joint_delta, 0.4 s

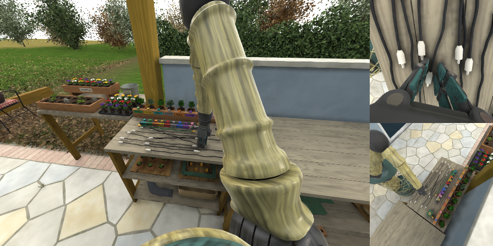R joints 141 9 -31 122 32 -24 95, 543 -501 18, 0 0 -100, 43 -90 0, 22. Torso joints 569. Base. Head -36 35. Camera 121 -51 615, 66 -48 -57, -59 -81 0

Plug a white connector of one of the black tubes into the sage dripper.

R498504502500501506498490 B500500500
